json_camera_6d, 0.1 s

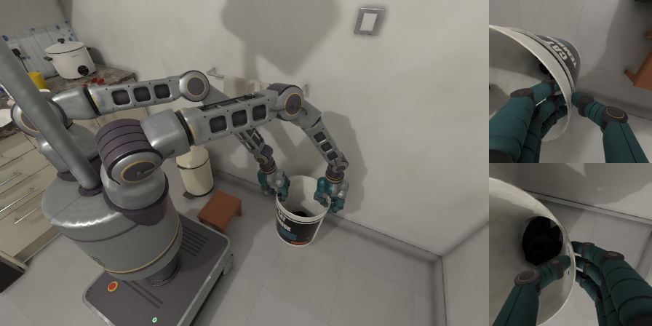R 470 231 1257, 15 68 72, 94 12 -31, 0, tips 0 -12 231, 37 7 234, 0 13 234, -37 6 234. L 195 181 1328, 29 64 71, -91 -3 40, 0, tips 0 14 231, 37 -17 234, 0 -11 234, -37 -17 234. Camera 1507, -4 -72 -69
{"right": {"position": [0.470, 0.231, 1.257], "rotation": [0.297, -0.725, 0.621, 0.942, 0.119, -0.313], "gripper": 0.000, "thumb": [0.000, -0.012, 0.231], "index": [0.037, 0.007, 0.234], "middle": [0.000, 0.013, 0.234], "ring": [-0.037, 0.006, 0.234]}, "left": {"position": [0.195, 0.181, 1.328], "rotation": [-0.280, 0.765, -0.580, -0.914, -0.028, 0.404], "gripper": 0.000, "thumb": [0.000, 0.014, 0.231], "index": [0.037, -0.017, 0.234], "middle": [0.000, -0.011, 0.234], "ring": [-0.037, -0.017, 0.234]}}

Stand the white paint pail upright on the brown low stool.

{"right": {"position": [0.458, 0.209, 1.240], "rotation": [0.298, -0.724, 0.622, 0.942, 0.119, -0.313], "gripper": 0.000, "thumb": [0.000, 0.012, 0.219], "index": [0.037, -0.005, 0.229], "middle": [0.000, 0.001, 0.229], "ring": [-0.037, -0.006, 0.228]}, "left": {"position": [0.182, 0.159, 1.311], "rotation": [-0.282, 0.764, -0.580, -0.914, -0.030, 0.404], "gripper": 0.000, "thumb": [0.000, -0.010, 0.219], "index": [0.037, -0.004, 0.229], "middle": [0.000, 0.002, 0.228], "ring": [-0.037, -0.003, 0.229]}}
